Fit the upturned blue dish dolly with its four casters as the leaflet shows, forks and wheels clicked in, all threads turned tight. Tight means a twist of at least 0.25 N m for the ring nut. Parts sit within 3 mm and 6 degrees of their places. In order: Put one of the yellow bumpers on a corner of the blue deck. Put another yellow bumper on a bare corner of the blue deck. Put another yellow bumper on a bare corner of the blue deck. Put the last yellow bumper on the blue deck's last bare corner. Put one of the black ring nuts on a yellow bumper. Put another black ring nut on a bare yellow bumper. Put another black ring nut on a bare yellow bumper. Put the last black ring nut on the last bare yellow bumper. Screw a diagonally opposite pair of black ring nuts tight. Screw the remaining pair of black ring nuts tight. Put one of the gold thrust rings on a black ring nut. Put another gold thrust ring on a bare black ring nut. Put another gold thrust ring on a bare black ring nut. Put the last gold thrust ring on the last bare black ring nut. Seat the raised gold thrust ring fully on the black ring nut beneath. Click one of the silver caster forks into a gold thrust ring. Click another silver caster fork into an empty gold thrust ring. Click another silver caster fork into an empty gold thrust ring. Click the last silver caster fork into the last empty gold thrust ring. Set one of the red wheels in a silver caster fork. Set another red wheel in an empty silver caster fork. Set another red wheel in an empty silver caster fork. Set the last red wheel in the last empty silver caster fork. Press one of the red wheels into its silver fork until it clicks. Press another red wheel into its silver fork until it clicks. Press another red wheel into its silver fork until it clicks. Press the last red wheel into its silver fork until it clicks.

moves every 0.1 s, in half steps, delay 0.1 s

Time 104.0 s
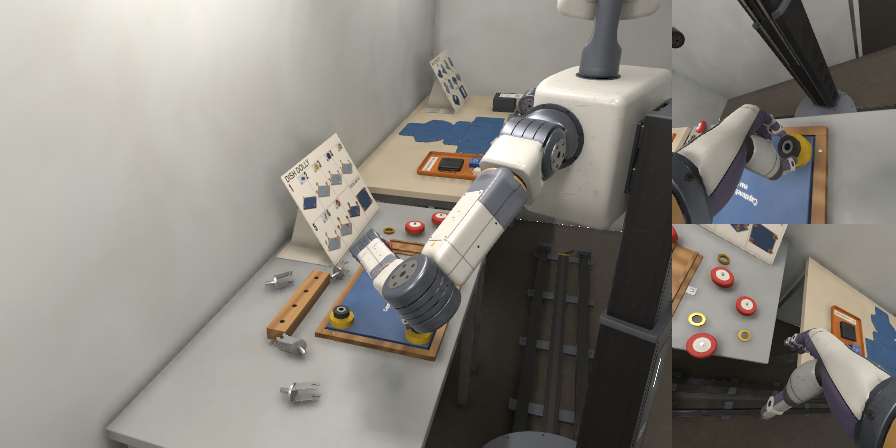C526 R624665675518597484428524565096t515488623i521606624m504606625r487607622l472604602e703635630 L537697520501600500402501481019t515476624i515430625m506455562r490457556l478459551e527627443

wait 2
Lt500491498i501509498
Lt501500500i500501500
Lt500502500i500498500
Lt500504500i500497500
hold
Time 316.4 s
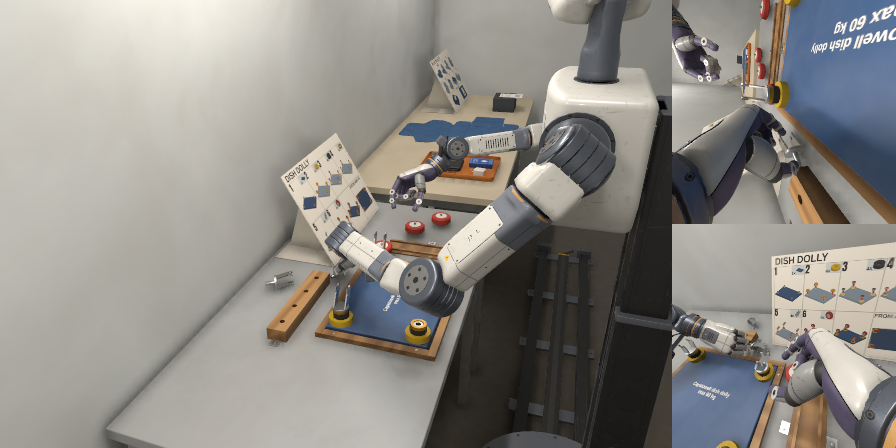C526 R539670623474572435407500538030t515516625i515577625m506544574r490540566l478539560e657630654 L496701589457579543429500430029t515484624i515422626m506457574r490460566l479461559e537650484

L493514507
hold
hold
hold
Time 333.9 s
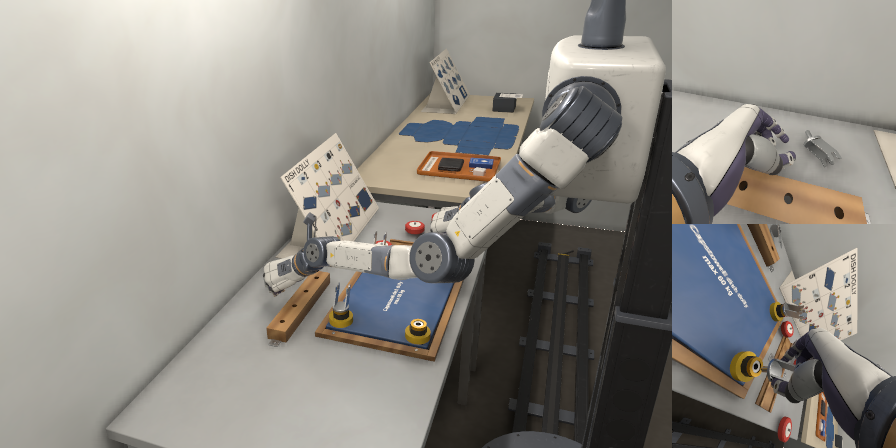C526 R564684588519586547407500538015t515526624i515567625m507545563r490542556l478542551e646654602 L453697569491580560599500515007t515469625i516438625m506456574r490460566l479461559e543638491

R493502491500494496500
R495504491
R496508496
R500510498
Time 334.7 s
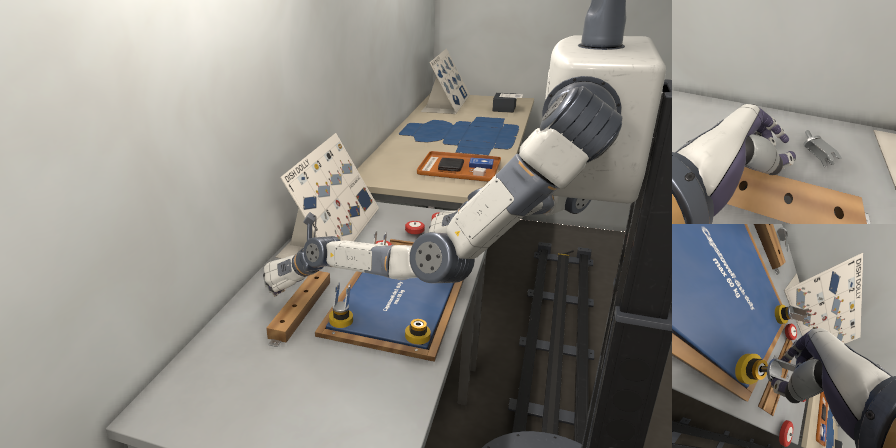C526 R563686586519586547406501535015t515526624i515567625m507545563r490542556l478542551e645654601 L453696569491580560599500515007t515469625i516438625m506456574r490460566l479461559e543638491

R500512500
R500512500
R500512500
R500512500
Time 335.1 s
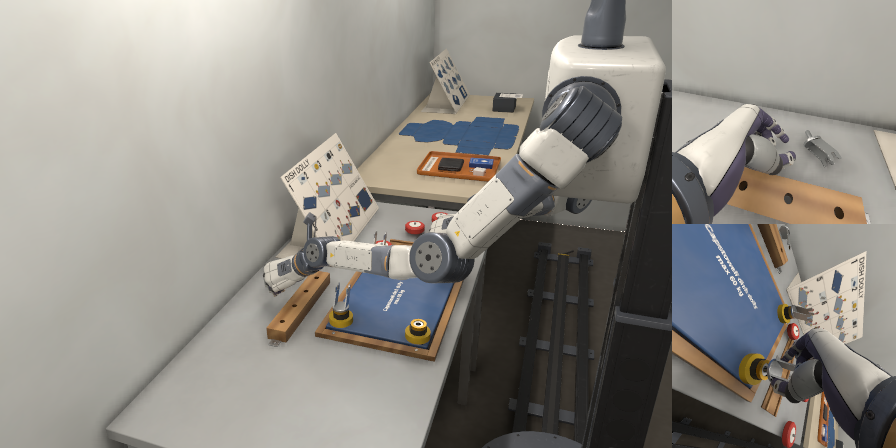C526 R563689587519586547406501535015t515526624i515567625m507545563r490542556l478542551e646654601 L453697569491580560599500515007t515469625i516438625m506456574r490460566l479461559e543638491

R500512500
R500512500
R500512500
R500508500
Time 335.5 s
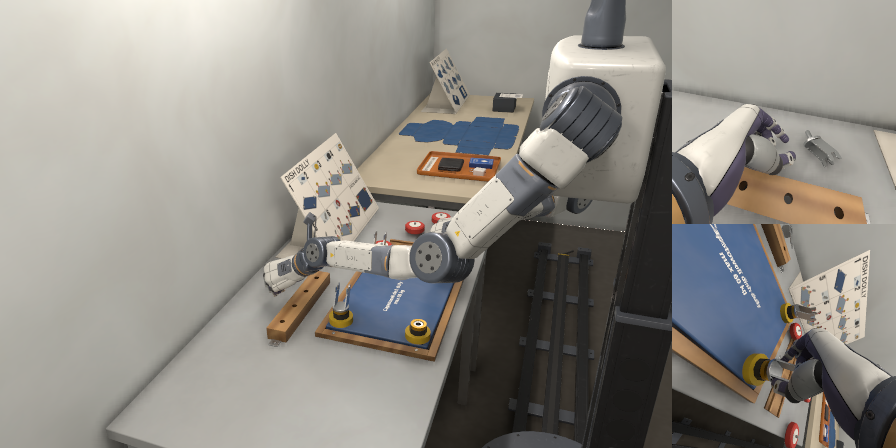C526 R563691587519586547406501535015t515526624i515567625m507545563r490542556l478542551e646654601 L453697569491580560599500515007t515469625i516438625m506456574r490460566l479461559e543638491

hold
hold
hold
hold
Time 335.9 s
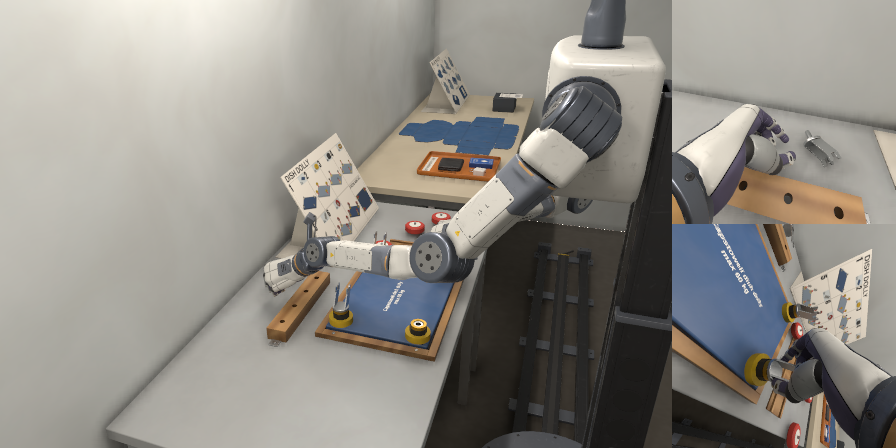C526 R563692587519586547406501535015t515527624i515567625m507545563r490542556l478542551e646654601 L453696569491580560599500515007t515469625i516438625m506456574r490460566l479461559e543638491

R500506498498502500500
R500514498498504500500
R500518498
R500520498
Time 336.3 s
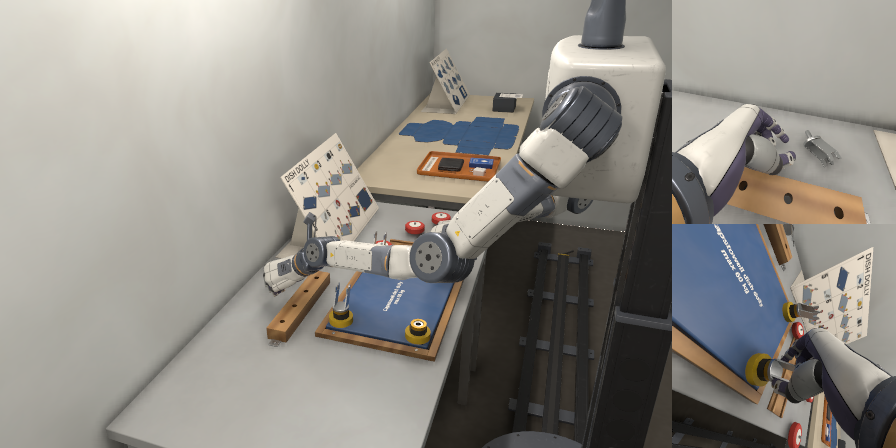C526 R563693587520586547407501536014t514527624i515567625m507545563r490542556l478542551e646654601 L453696569491580560599500515007t515469625i516438625m506456574r490460566l479461559e543638491

R500524498500500500500
R500528500
R502532500
R502534500
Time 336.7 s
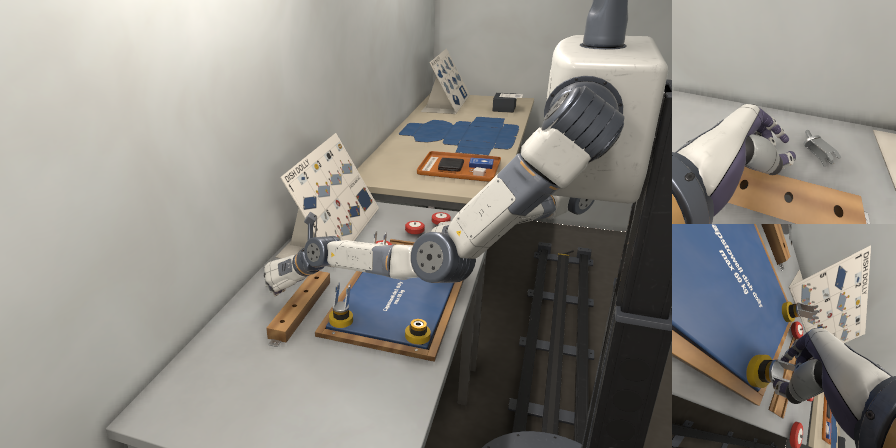C526 R563694587519586547407500537015t512526624i515566625m507545563r490542556l478542551e646654600 L454696569491579560599500515007t515469625i516438625m506456574r490460566l479461559e543638491

hold
hold
R504518500
R504504500e499498508
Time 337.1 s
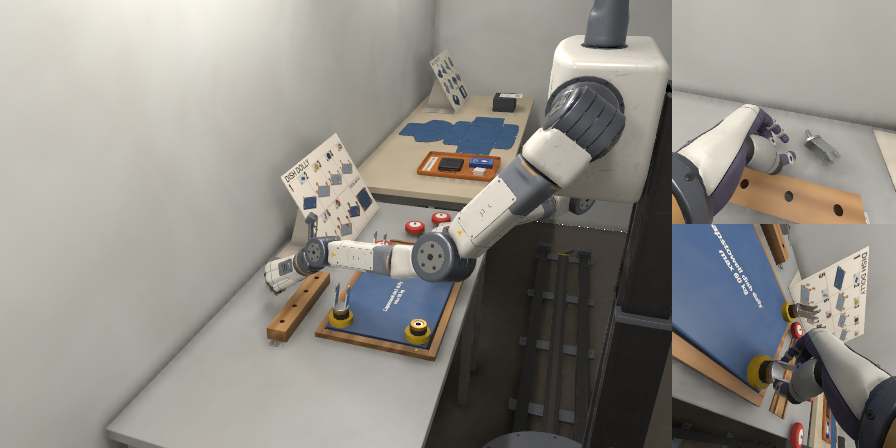C526 R563694587518586548407498538015t511525624i515566625m507545563r490542556l478542551e646654600 L454696569491579560599500515007t515469625i516438625m506456574r490460566l479461559e543638491

R502492500
R502484500
hold
R500488498t502518495i503483495r500501500
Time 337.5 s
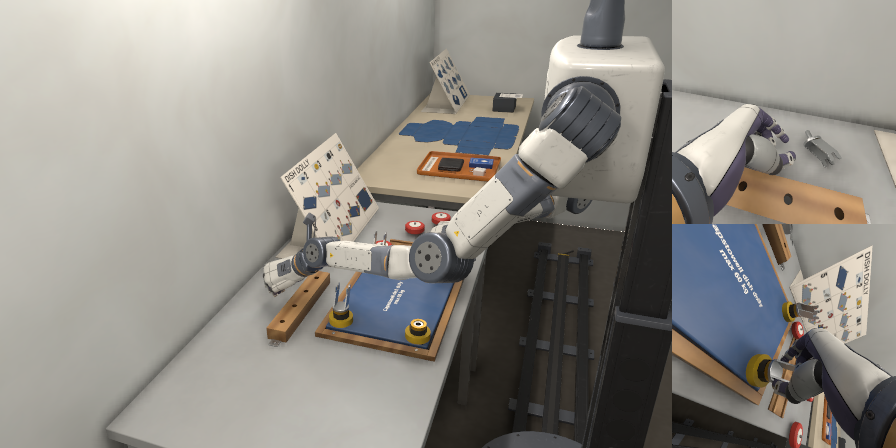C526 R563693587519586547407501537015t514526624i515566625m507545563r490542556l478542551e646654601 L453697569491580560599500515007t515469625i516438625m506456574r490460566l479461559e543638491

hold
Rt500517495i503482494
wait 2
R500498498500500500500
hold
R502498498
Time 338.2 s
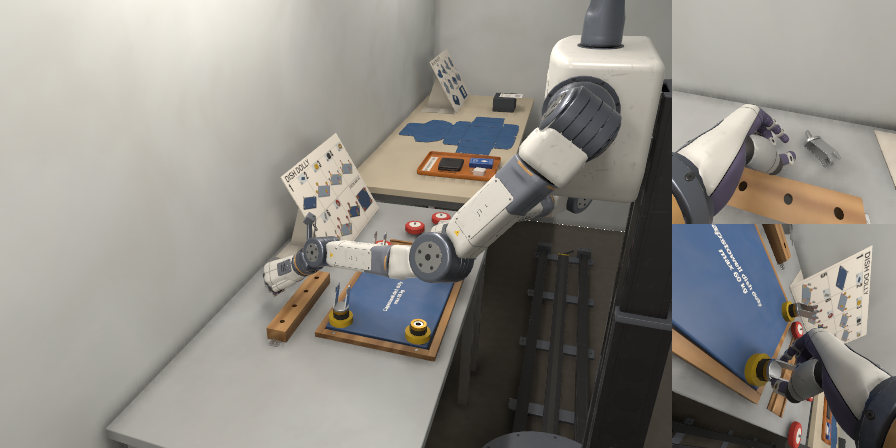C526 R563693587519586547407501537015t515526624i516567625m507545563r490543556l478542551e646654601 L453697569491580560599500515007t515469625i516438625m506456574r490460566l479461559e543638491

hold
R500500500
hold
hold
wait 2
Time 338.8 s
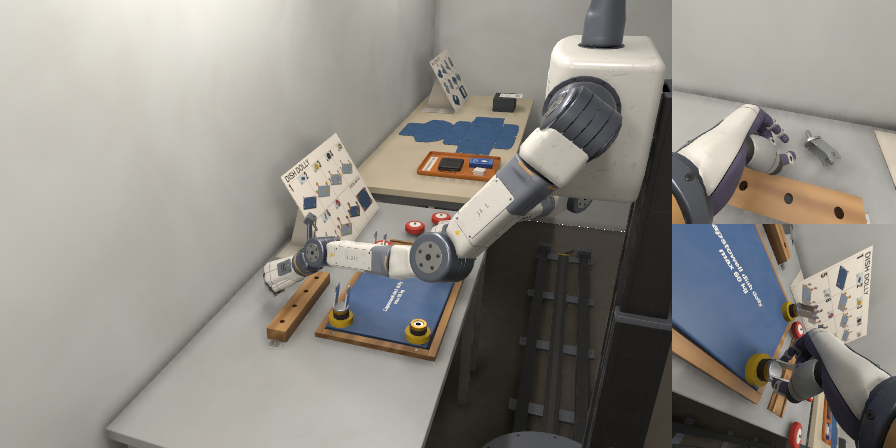C526 R563693587519586547407501537015t514526624i516566625m507545563r490543556l478542551e646654601 L453697569491580560599500515007t515469625i516438625m506456574r490460566l479461559e543638491

hold
Rt499517495
hold
R500500500t499514496i502486496
Rt500505499i501495499
Rt500499500i500501500
Rt501497500i500503500
Rt500495500i500505500
Rt500491500i499510500m500499505r500500503l500499501
Rt500493500i499508500m500498507r500499504l501498505
